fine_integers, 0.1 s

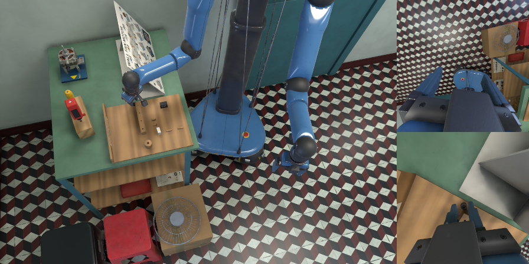R 308 -498 46, -16 -15 -98, -89 45 7, 27. L 594 231 158, 0 0 -100, 0 -100 0, 94. Base. Camera 1103 -108 1356, -46 -3 -89, -15 99 4
30794,-49841,4624,15428,-24899,662,2651,59438,23070,15759,-31416,0,8,9400,0,0,0

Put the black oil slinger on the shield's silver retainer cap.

30613,-49939,3193,15423,-24857,697,2651,59443,23059,15764,-31415,0,4,9400,-1,-3,-2
